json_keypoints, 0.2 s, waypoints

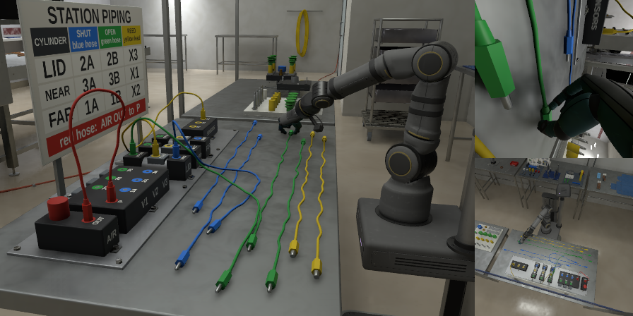R 401 -227 5, -4 -70 -72, 100 0 -5, 11, tips 12 23 104, 12 57 105, 5 37 62. Base. Camera 296 1127 357, 20 -93 -31, -98 -21 0
{"arm": {"points": [404.9, -143.8, 91.1, 384.9, -227.2, 5.8, 416.2, -227.3, 4.3], "thumb": [12.4, 22.9, 104.1], "index": [12.3, 56.7, 105.4], "middle": [5.0, 36.8, 62.5]}, "base": [0.0, 0.0, 0.000]}

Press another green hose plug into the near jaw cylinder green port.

{"arm": {"points": [405.7, -146.7, 89.3, 388.3, -229.7, 3.6, 411.9, -229.9, 2.2], "thumb": [13.4, 26.9, 104.1], "index": [13.3, 49.1, 105.3], "middle": [4.7, 36.1, 61.7]}, "base": [0.2, -0.7, 0.000]}
